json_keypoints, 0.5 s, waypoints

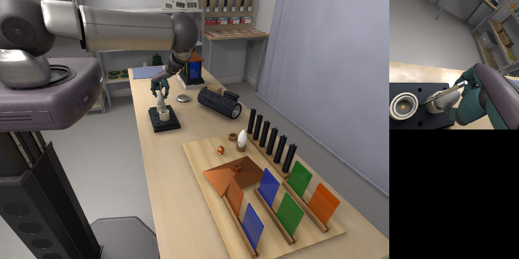R 277 487 120, -1 0 -100, -94 33 1, 20, tips 14 22 124, 15 69 125, 7 45 70, -10 42 62, -21 40 56. Base. Camera 367 -487 578, 7 82 -56, 100 -8 1
{"arm": {"points": [278.4, 487.7, 240.1, 296.0, 480.7, 119.9, 258.0, 493.9, 120.3], "thumb": [14.5, 21.9, 124.4], "index": [14.5, 69.5, 125.2], "middle": [6.6, 44.8, 69.7], "ring": [-9.8, 42.2, 62.2], "little": [-21.5, 40.3, 55.9]}, "base": [0.0, 0.0, 0.000]}

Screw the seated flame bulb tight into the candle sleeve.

{"arm": {"points": [278.0, 488.0, 239.3, 289.9, 483.0, 119.2, 263.4, 492.3, 119.5], "thumb": [-4.1, 30.7, 124.1], "index": [32.8, 60.8, 124.8], "middle": [6.5, 44.8, 68.9], "ring": [-9.8, 42.2, 62.4], "little": [-20.8, 40.4, 55.0]}, "base": [-0.1, 0.0, 0.000]}
